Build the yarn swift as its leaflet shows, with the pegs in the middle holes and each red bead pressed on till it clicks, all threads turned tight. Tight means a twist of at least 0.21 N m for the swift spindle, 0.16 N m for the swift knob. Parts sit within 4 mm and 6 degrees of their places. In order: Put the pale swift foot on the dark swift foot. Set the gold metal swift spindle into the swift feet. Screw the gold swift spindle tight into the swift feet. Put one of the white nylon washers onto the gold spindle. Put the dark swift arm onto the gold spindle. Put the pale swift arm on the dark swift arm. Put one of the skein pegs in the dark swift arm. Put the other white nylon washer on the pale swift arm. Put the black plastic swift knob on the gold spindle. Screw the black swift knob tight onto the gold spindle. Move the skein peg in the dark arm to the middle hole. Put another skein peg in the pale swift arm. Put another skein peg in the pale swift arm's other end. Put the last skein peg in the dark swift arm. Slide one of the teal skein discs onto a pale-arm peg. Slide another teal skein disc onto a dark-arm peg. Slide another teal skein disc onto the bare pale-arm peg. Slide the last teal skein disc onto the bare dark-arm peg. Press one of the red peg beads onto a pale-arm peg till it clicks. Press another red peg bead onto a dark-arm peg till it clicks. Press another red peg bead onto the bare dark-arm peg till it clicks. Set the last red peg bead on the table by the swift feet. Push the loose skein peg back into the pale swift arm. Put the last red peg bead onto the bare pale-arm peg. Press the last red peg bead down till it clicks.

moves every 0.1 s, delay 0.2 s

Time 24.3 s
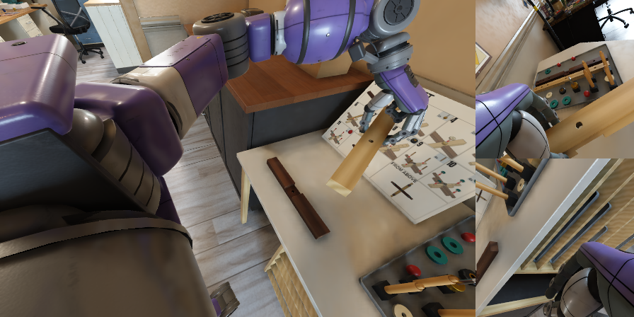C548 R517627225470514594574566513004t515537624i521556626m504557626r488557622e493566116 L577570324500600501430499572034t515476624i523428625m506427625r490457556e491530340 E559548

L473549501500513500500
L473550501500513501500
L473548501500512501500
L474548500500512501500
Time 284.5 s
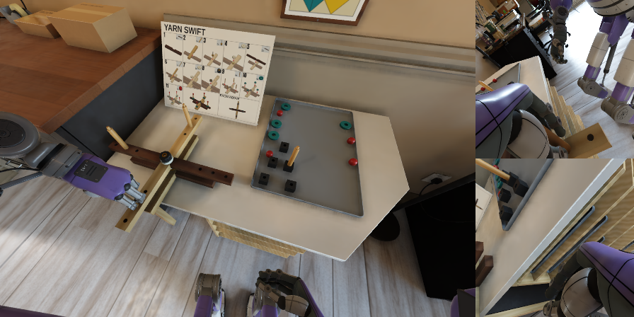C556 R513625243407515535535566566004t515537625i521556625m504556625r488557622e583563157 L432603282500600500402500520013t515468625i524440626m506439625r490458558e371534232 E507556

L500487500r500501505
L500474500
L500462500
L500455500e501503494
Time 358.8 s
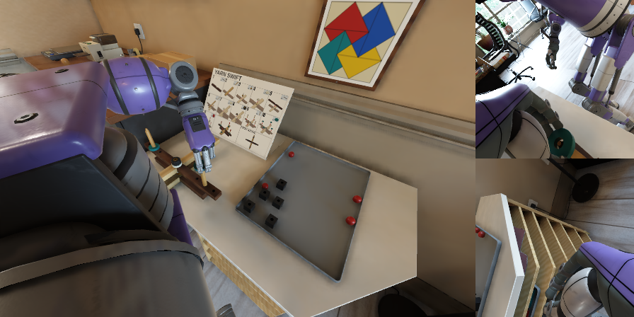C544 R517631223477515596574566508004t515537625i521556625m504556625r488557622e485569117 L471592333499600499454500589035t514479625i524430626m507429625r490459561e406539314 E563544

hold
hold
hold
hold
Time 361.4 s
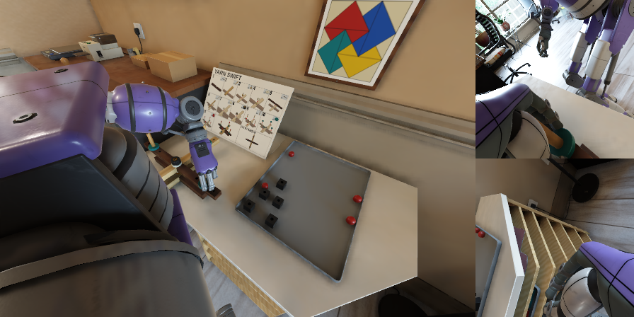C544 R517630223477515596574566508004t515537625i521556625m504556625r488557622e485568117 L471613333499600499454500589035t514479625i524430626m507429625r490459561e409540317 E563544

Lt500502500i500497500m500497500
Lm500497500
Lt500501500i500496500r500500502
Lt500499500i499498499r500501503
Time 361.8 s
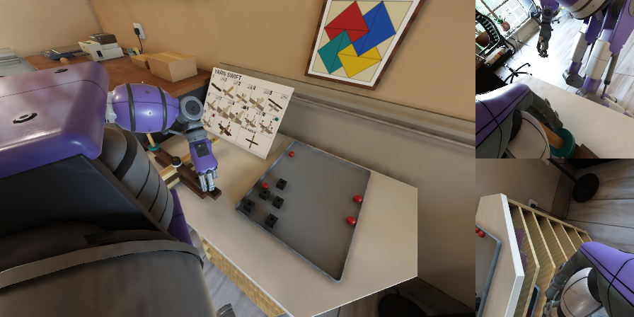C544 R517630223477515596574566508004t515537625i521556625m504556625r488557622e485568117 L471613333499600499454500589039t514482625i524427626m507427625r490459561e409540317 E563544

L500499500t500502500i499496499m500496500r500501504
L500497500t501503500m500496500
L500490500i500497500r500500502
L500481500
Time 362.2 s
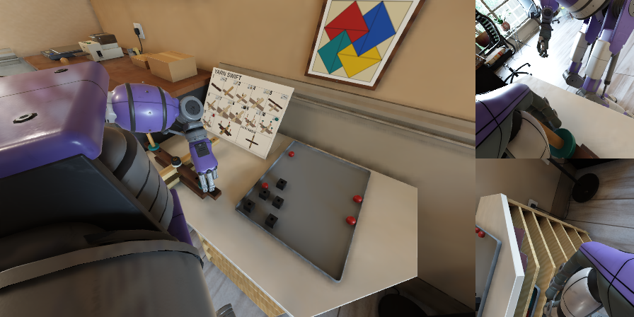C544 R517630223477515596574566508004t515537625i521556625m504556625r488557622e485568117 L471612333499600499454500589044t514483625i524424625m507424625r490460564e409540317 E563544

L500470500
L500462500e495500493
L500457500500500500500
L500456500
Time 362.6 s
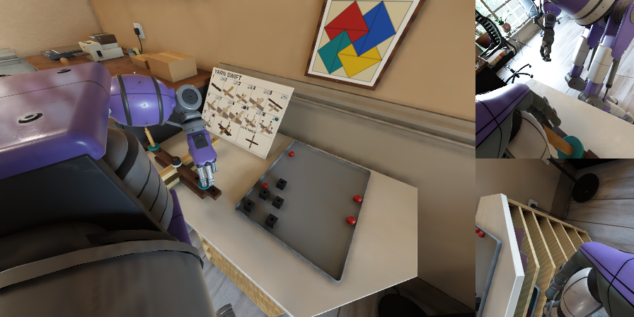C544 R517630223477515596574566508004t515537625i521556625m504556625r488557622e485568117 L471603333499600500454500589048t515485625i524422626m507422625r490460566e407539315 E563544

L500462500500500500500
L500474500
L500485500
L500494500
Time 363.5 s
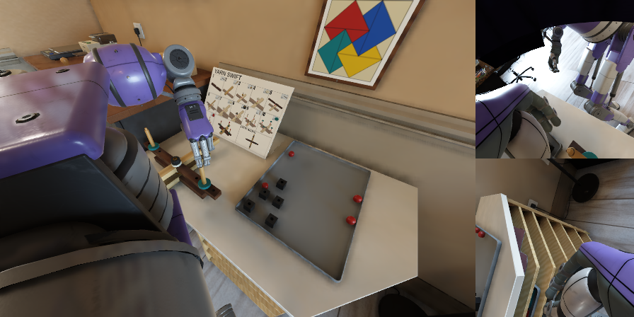C544 R517630223477515596574566508004t515537625i521556625m504556625r488557622e485568117 L471584333500600500454500589048t515485625i524422626m507422625r490460566e406537313 E563544

L522502499500490500500i500505500m500505500
L531503499500486500500t500493499i500503499m500503499e509502511
L537505498500483500500t500499500i500501500m500501500e510502512
L541505498500481500500e510502513
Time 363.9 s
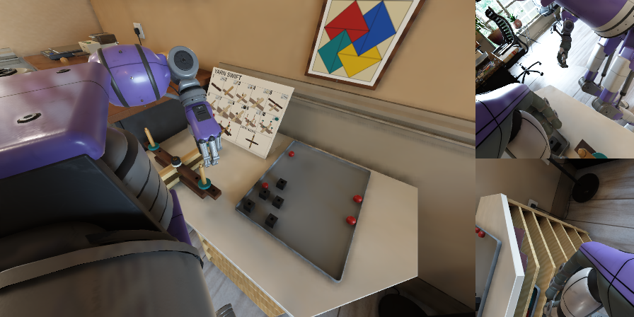C544 R517630223477515596574566508004t515537625i521556625m504556625r488557622e485568117 L477584333500600500445500584037t515479625i524427626m507427625r490460566e407537315 E563544

L541505498500480499500
L542505499500480499500
L541507498500481499500
L542507498501480499500
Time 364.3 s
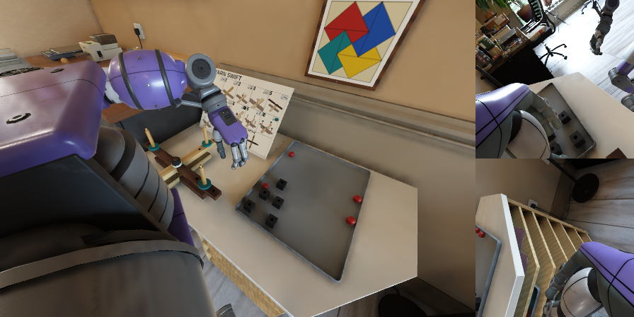C544 R517630223477515596574566508004t515537625i521556625m504556625r488557622e485569117 L494587332500600500425500566036t515478625i524427626m507428625r490460566e411538320 E563544

L542507498501480499500
L541507498501480500500
L541507498500481500500
L542508499500481499500
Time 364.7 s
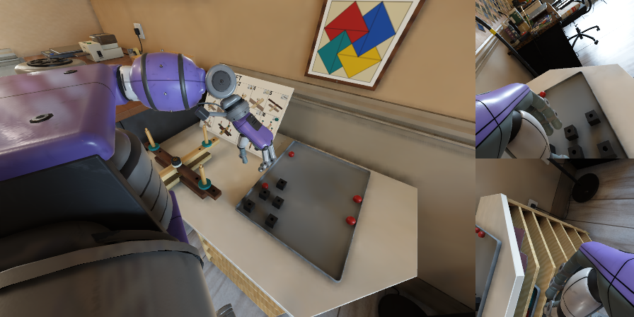C544 R517630223477515596574566508004t515537625i521556625m504556625r488557622e485569117 L511590331499600500410500543036t515478625i524427626m507428625r490460566e418536327 E563544

L542509499501481499500
L542509498501480499500
L542509498501480499500
L541509498501480499500
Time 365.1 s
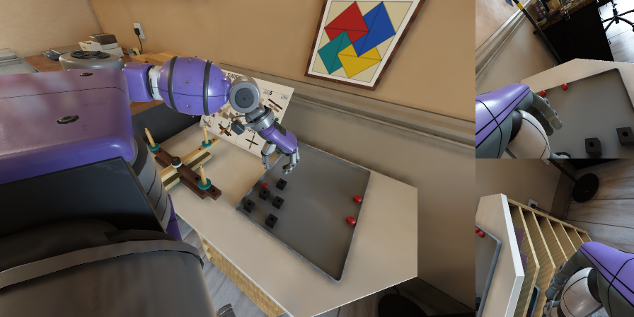C544 R517630223477515596574566508004t515537625i521556625m504556625r488557622e485569117 L528593331499600500402499517036t515478625i524427626m507428625r490460566e430535335 E563544

L541510499501480499500
L543511498501480499500
L543511499501480499500e550505511
L543511499501480499500e551504508
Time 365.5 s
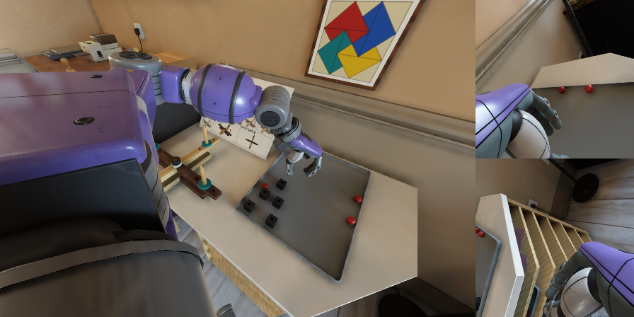C544 R517630223477515596574566508004t515537625i521556625m504556625r488557622e485569117 L545597330499600499401499490036t515478625i524427626m507428625r490460566e446537342 E563544

L542511499501480499500e552506504
L541512499500481500500e553509500
L542513499501481500500e553509497
L542514499501480500500
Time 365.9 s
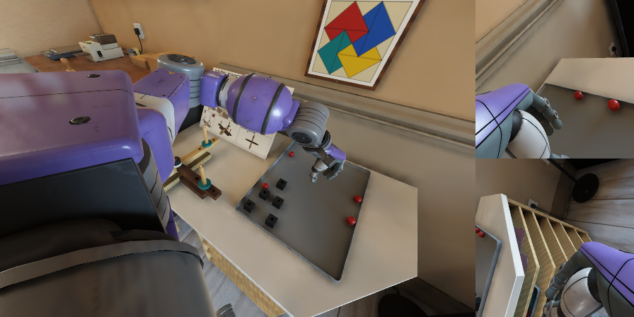C544 R517630223477515596574566508004t515537625i521556625m504556625r488557622e485568117 L562602329500600499407500463036t515478625i524427626m507428625r490460566e467539346 E563544

L542514498501480499500
L542514498501480499500
L541514499501481500500
L540515499501481500500e550510477
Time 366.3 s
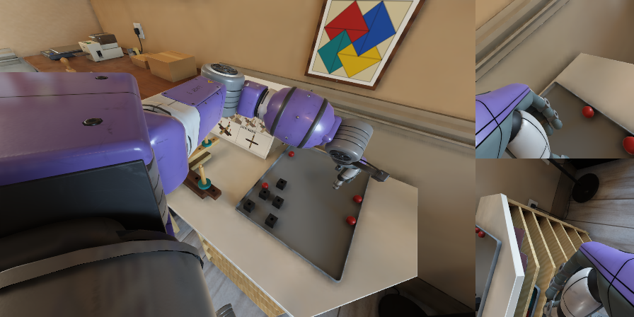C544 R517630223477515596574566508004t515537625i521556625m504556625r488557622e485568117 L579608328500600499421500439036t515478625i524427626m507428625r490460566e488543343 E563544

L537516499501482500500
L532516499501485500500
L521514499500490500500
L511510500501494499500
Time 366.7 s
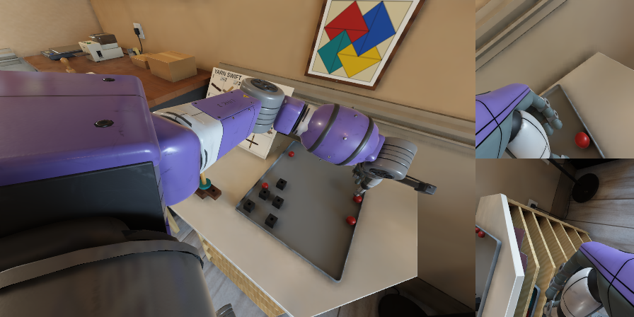C544 R517630223477515596574566508004t515537625i521556625m504556625r488557622e485568117 L595614328500600500440499420036t515478625i524427626m507428625r490460566e508548334 E563544

L505505501501497499500
L502503501
hold
hold
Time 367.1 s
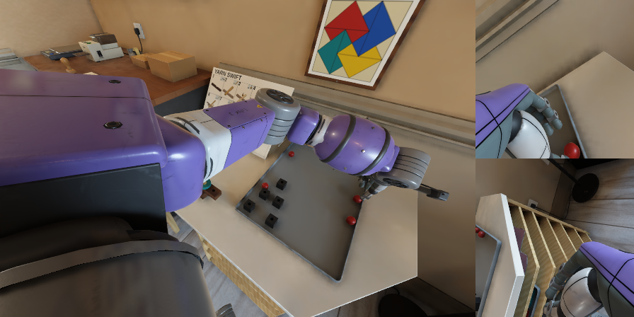C544 R517630223477515596574566508004t515537625i521556625m504556625r488557622e485568117 L600617327500600500446500416036t515478625i524427626m507428625r490460566e516551328 E563544

L500500500
hold
L500501500
L500504500500497500500
L500509500500494500500
L500518500500494500500
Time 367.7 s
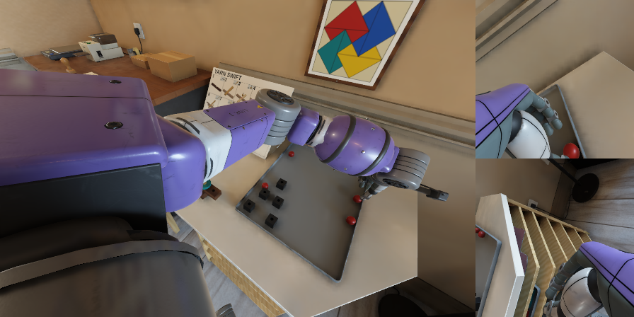C544 R517630223477515596574566508004t515537625i521556625m504556625r488557622e485568117 L600618328500600500447500415036t515478625i524427626m507428625r490460566e516552328 E563544

L500523500500495500500t500498500i500503500m500503500
L500520500t500495499m500502499
L500513500t500498500m500502500
L500506500
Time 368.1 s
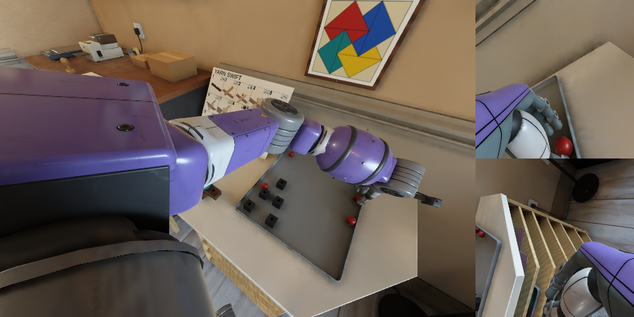C544 R517630223477515596574566508004t515537625i521556625m504556625r488557622e485568117 L600625328500600500453500412034t515478625i524429626m507429625r490460566e518555326 E563544

L500503500
Le502496500
Lt500497500i500503500m500503500
Lt500495500i500505500m500505500
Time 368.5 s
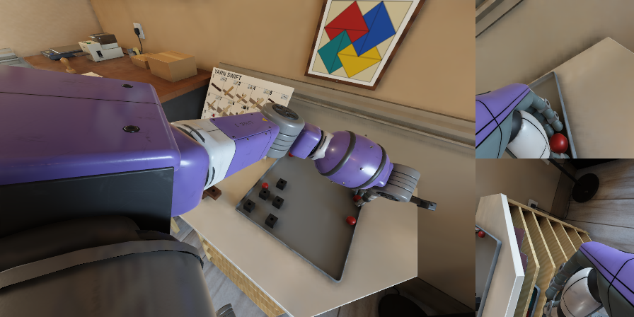C544 R517630223477515596574566508004t515537625i521556625m504556625r488557622e485568117 L600628328500600500453500412031t515476625i524430626m507430625r490460566e518557324 E563544

Lt500495500i500506500m500505500
Lt500495500i500506500m500505500
Lt500495500i500506500m500505500
Lt499500500i500504500m500505500
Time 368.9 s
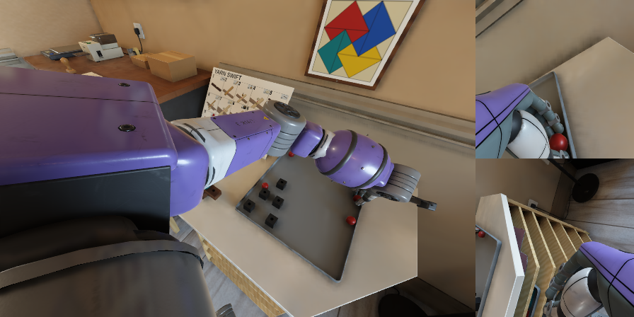C544 R517630223477515596574566508004t515537625i521556625m504556625r488557622e485568117 L600628328500600500453500412022t515472625i524435626m507435625r490460566e519556325 E563544

Lt500497499i500502499m500501499
L500500500t500491497i499503498m499502498r500500499
Lt501488496i499503498m499502498r500500497
Lt501490497i499504499m500503499
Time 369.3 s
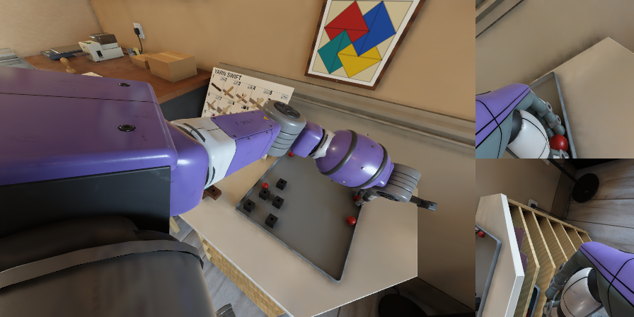C544 R517630223477515596574566508004t515537625i521556625m504556625r488557622e485568117 L600628328500600500453500412019t515472625i524438626m507437625r490460566e519556325 E563544

Li499505499m500504499r500500497
Li499506499r500500497
Lm500505498
L500499500t501492498r500500497
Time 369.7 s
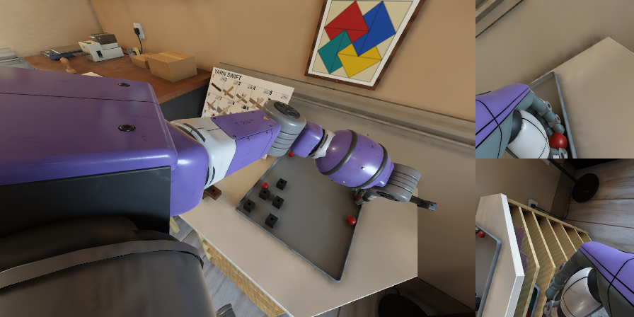C544 R517630223477515596574566508004t515537625i521556625m504556625r488557622e485568117 L600628328500600500453500412017t515469624i524437626m506437625r490459562e519556325 E563544

L500493500
L499485501r500499497
L493477504500499500500
L484470507
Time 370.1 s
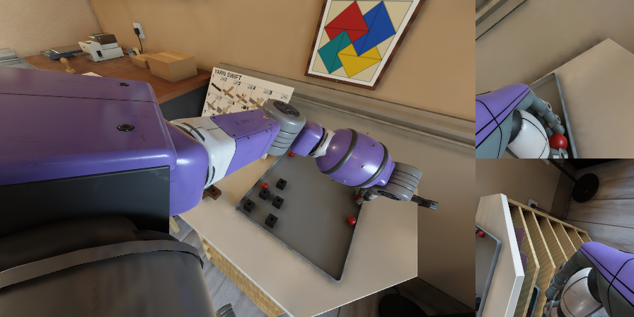C544 R517630223477515596574566508004t515537625i521556625m504556625r488557622e485568117 L600626328500600500453500412017t515470624i524438626m506437625r490459559e518556325 E563544

L472471512m500504499r500499498
L462474516500499500500
L456480519e459485526
L453481521500498501500e455483524
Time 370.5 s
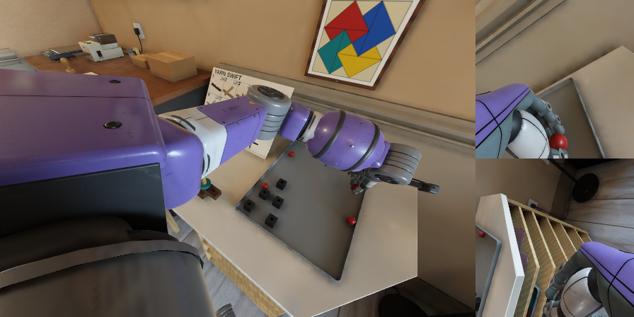C544 R517630223477515596574566508004t515537625i521556625m504556625r488557622e485568117 L592615331501600500454501411017t515470624i524438626m506437625r490458556e512551331 E563544

L451482521
L452482520499498501500
L451483521
L451484521500498501500
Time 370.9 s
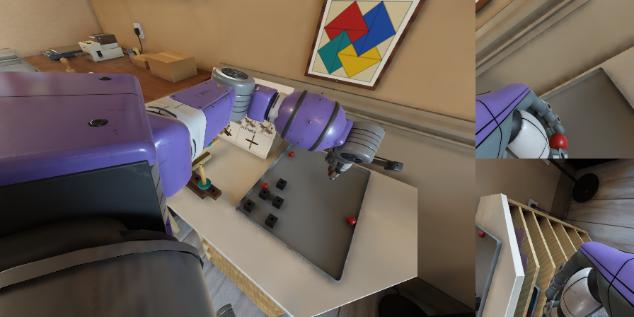C544 R517630223477515596574566508004t515537625i521556625m504556625r488557622e485568117 L573607339501600501456501410017t515470624i524438626m506437625r490458556e494545341 E563544

L451484521
L451484521500498500500
L451485521
L451486521499498501500
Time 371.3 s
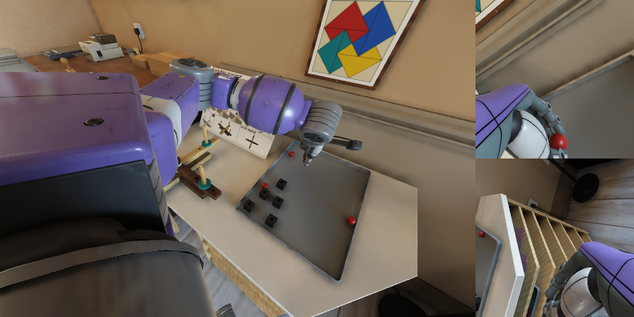C544 R517630223477515596574566508004t515537625i521556625m504556625r488557622e485568117 L553600348500600501458501409017t515470624i524438626m506437625r490458556e472541345 E563544

L451486521
L451486522500499500500
L450487522500499500500
L450487521500498500500
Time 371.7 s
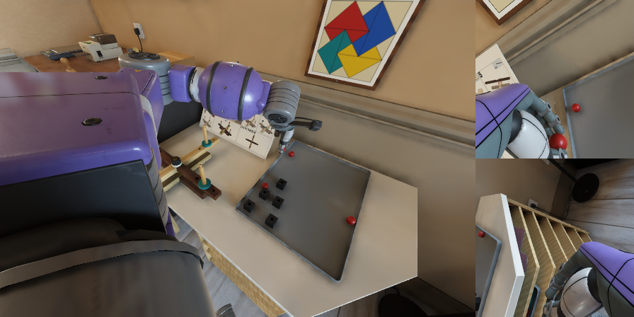C544 R517630223477515596574566508004t515537625i521556625m504556625r488557622e485568117 L532594357500600500460500408017t515470624i524438626m506437625r490458556e450538343 E563544

L450488521e453496476
L450488522500498501500e457499474
L450489522500498501500e460499472
L450490521500498500500e464499471
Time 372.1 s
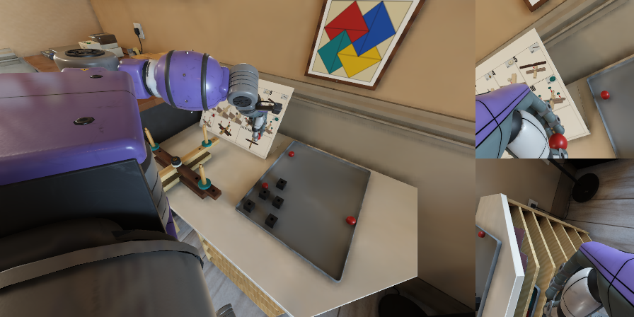C544 R517630223477515596574566508004t515537625i521556625m504556625r488557622e485568117 L512589365500600500462500408017t515470624i524438626m506437625r490458556e429534335 E563544

L449490521500498500500
L449490522500498500500
L450492522
L450492522500498500500
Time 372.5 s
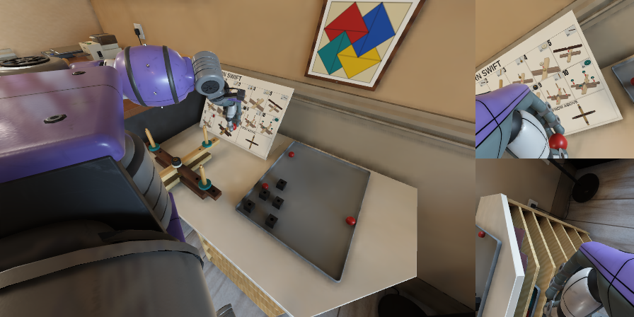C544 R517631223477515596574566508004t515537625i521556625m504556625r488557622e485569117 L491585374500600500464500407017t515470624i524438626m506437625r490458556e414535323 E563544

L455495519e484501479
L461499516e489503484
L474502511500499500500
L485503507
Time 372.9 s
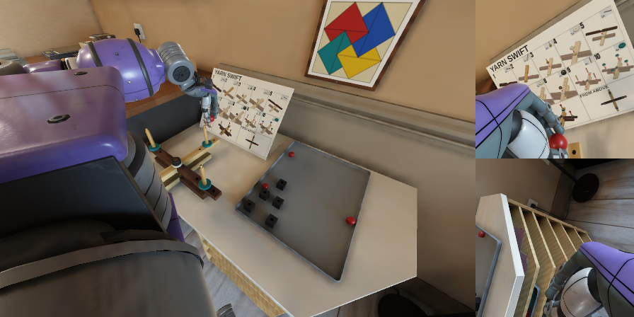C544 R517631223477515596574566508004t515537625i521556625m504556625r488557622e485569117 L472582383501600500466500406017t515470624i524438626m506437625r490458556e405534313 E563544

L494502503
L497502501
hold
hold
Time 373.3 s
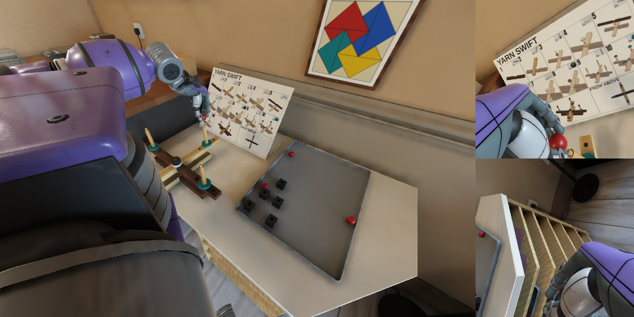C544 R517630223477515596574566508004t515537625i521556625m504556625r488557622e485568117 L466583385501600500467500406017t515470624i524438626m506437625r490458556e403534310 E563544

hold
L500502501
L500506501
L500510501
L500513501
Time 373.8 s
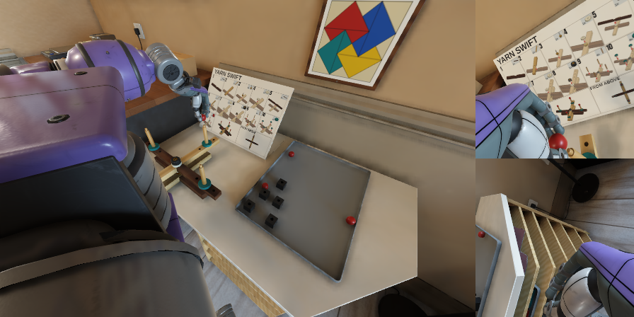C544 R517630223477515596574566508004t515537625i521556625m504556625r488557622e485568117 L466584385500600500467500406017t515470624i524438626m506437625r490458556e403534309 E563544

L500513501
L500510500
L500508500
L500506500
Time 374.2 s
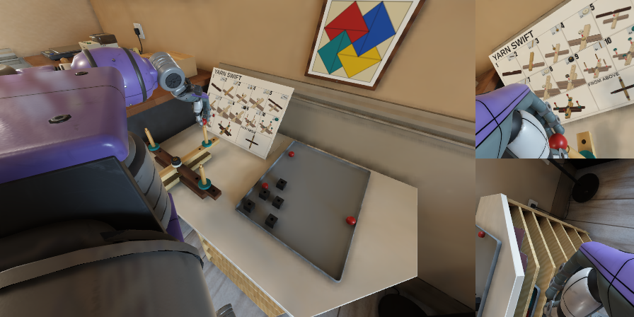C544 R517630223477515596574566508004t515537625i521556625m504556625r488557622e485568117 L466588386500600500467500406017t515470624i524438626m506437625r490458556e404534310 E563544

L500505500
L499504500
Lt502492499i499506498r499499500
L500501500
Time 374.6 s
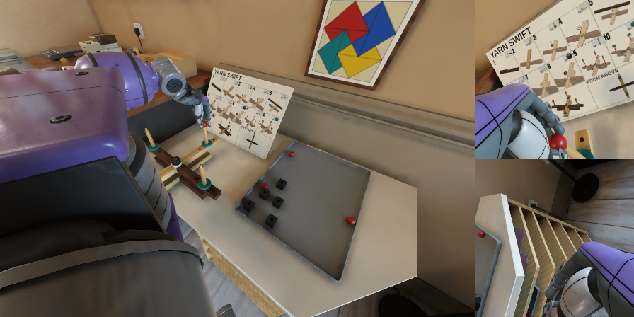C544 R517630223477515596574566508004t515537625i521556625m504556625r488557622e485568117 L466591386500600500467500406017t515470624i524438626m506437625r490458556e404534310 E563544

hold
hold
Lt500492498i499504499
Lt500497499i500502499m500501499
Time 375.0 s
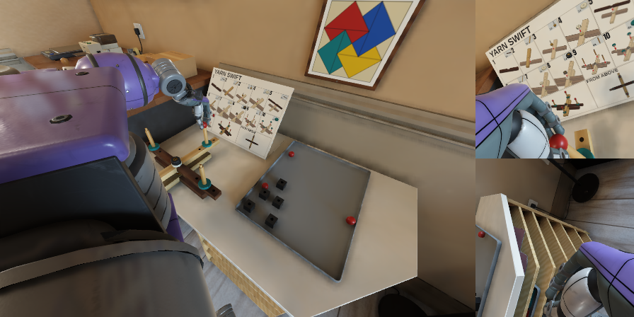C544 R517630223477515596574566508004t515537625i521556625m504556625r488557622e485568117 L466591386500600500467500406017t516470625i524438625m506438625r489457556e404534310 E563544

Lt500501500i500499500m500499500
Lt500501500i500499500
Lt500502500i500498500m500498500
Lt500502500i500498500m500497500
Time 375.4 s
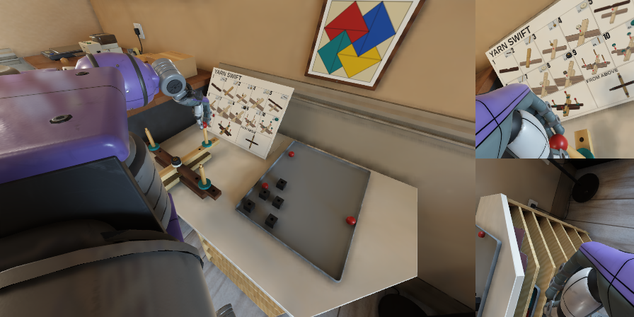C544 R517630223477515596574566508004t515537625i521556625m504556625r488557622e485568117 L466591386500600500467500406019t516472625i524438625m506437625r489457556e404534310 E563544

Li500498500m500498500
Lr500501503
Lt500499500i500499500r501502506
L500498500r501503507
